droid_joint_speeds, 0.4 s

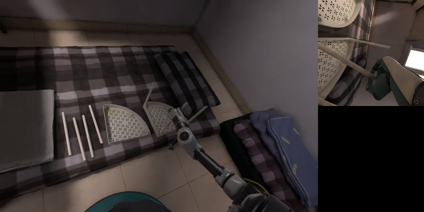R joints 1 39 80 -76 -24 63, 453 -535 343, 28 -81 -52, 95 31 4, 1, tips 17 35 105, 19 57 107, 7 44 63, -10 41 58, -20 38 54. Torso joints 13. Base. Head -36 35. Camera 298 -56 1022, 29 -49 -82, -51 -81 29

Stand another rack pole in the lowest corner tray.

[0.09, -0.04, -0.17, -0.28, 0.06, 0.25, 1.00, 0.000, 0.000, 0.000, 0.000, 0.000, 0.000, 0.000, 0.000, 0.000, 0.000, 0.000, 0.000, 0.000, 0.000, 0.000, 0.000, 0.000, 0.000, 0.000, 0.00, 0.00]
